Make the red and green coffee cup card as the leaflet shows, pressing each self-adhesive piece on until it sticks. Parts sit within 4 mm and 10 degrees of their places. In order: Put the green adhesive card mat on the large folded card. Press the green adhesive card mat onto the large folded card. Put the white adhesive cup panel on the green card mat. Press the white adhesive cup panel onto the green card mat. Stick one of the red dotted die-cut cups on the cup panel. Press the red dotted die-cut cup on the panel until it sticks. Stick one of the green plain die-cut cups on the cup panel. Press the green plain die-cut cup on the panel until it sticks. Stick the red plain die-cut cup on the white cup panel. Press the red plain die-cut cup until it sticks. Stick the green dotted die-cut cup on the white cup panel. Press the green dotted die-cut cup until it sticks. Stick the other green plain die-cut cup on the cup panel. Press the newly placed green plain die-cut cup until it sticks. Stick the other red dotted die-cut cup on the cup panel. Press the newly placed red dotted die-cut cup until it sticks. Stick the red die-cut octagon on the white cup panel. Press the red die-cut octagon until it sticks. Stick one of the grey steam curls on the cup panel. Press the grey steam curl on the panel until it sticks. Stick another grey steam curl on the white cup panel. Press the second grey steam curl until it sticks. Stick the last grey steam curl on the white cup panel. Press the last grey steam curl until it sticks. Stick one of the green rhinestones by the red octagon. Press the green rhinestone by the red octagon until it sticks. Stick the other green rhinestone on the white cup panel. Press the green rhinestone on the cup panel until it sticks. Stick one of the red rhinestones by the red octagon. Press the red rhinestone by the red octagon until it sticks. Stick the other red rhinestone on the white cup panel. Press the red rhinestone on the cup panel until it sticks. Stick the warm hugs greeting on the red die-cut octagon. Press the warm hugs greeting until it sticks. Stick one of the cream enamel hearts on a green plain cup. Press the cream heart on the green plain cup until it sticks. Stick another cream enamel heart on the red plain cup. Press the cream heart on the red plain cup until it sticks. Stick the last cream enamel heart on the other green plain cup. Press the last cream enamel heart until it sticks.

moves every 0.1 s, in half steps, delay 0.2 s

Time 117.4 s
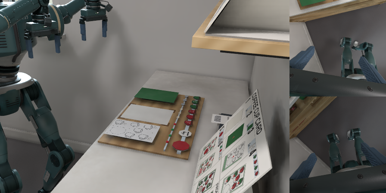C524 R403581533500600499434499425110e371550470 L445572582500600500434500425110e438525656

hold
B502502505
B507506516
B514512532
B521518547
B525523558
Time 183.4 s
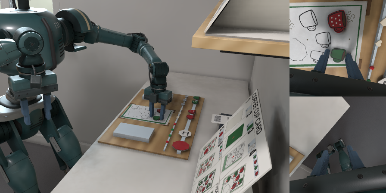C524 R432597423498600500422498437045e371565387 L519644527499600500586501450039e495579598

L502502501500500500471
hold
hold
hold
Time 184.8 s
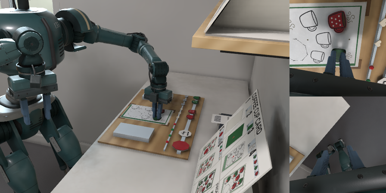C524 R432597423498600500422498437045e371565387 L519644528499600499586500450010e495579598

L519472500500496500500
L536474502500492500500
L559480503500488500500
L576486504500486500500
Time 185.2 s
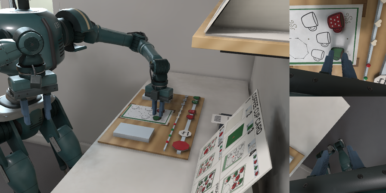C524 R432597423498600500422498437045e371565387 L521641528499600500587501451025e495578598

L585492503499484498500
L587498503499484498500
L587502505500484500500
L583508504500484500500
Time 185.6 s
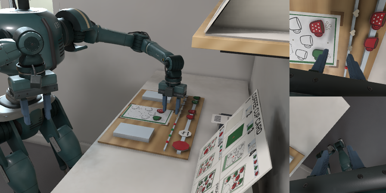C524 R432597423498600500422498437045e371565387 L536637528499600499592501460045e498577593

L563514502499488498500
L540516502501492498500
L521512502501496498500
L508506500499498498500
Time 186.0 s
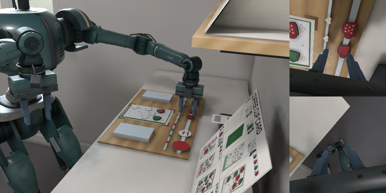C524 R432597423498600500422498437045e371565387 L553639529498600499595501470045e501578583

L502502499
hold
hold
L500512500
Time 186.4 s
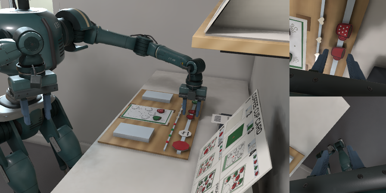C524 R432597423498600500422498437045e371565387 L556641529499600499596500473045e502579581

L500520500499500498494
L500514500
hold
L500500500
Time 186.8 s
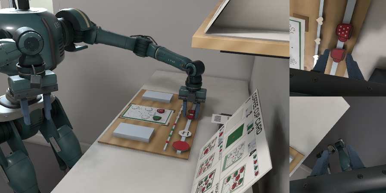C524 R432597423498600500422498437045e371565387 L556643529500600499596499473039e501580581

L500500500500500500490
hold
hold
hold
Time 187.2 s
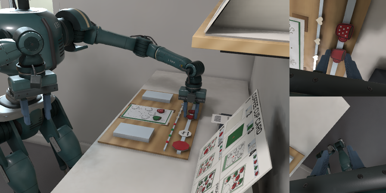C524 R432597423498600500422498437045e371565387 L556643529500600498596499473035e501580581

L500498500
L500492500
L496482501
L478476505
L457476509501498502500
L431482515
